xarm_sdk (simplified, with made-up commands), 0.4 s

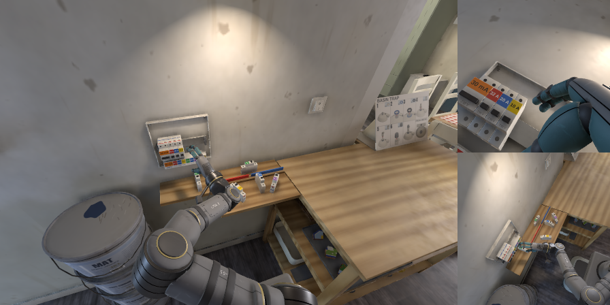R 586 112 1057, 85 41 -32, 35 3 94, 80, tips 12 -7 104, 17 85 105, 3 85 105. Base. Head -17 38. Camera 22 134 1527, 75 -23 -62, -29 -96 0
arm.set_servo_cartesian([586.4, 112.0, 1057.1, 109.1, -6.9, 113.5])
arm.set_gripper_position(839)
arm.move_thumb(12.5, -6.9, 104.3)
arm.move_index(17.4, 85.4, 104.9)
arm.move_middle(3.0, 85.2, 104.8)
base.move(0.0, 0.0, 0.0)
head.move(-17.0, 38.5)

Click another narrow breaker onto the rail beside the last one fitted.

arm.set_servo_cartesian([581.7, 86.2, 1014.5, 128.7, -13.8, 110.6])
arm.set_gripper_position(850)
arm.move_thumb(12.5, -7.9, 104.0)
arm.move_index(17.4, 86.1, 104.7)
arm.move_middle(3.0, 85.7, 105.5)
base.move(0.1, 0.0, 0.0)
head.move(-16.9, 38.5)
